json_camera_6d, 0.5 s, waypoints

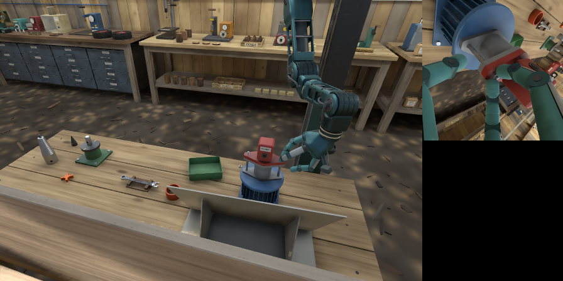R 247 60 778, -62 44 64, -66 -74 -14, 32, tips 0 -46 152, 13 7 153, -10 6 151. Base. Camera 692, -1 -83 -56
{"arm": {"position": [0.247, 0.060, 0.778], "rotation": [-0.414, 0.513, -0.752, -0.664, -0.735, -0.136], "gripper": 0.032, "thumb": [0.000, -0.046, 0.152], "index": [0.013, 0.007, 0.153], "middle": [-0.010, 0.006, 0.151]}, "base": [0.000, 0.000, 0.000]}

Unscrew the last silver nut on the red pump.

{"arm": {"position": [0.244, 0.057, 0.786], "rotation": [0.338, 0.526, -0.780, -0.687, -0.429, -0.587], "gripper": 0.029, "thumb": [0.000, -0.046, 0.152], "index": [0.009, 0.005, 0.152], "middle": [-0.009, 0.005, 0.151]}, "base": [0.000, 0.000, 0.000]}
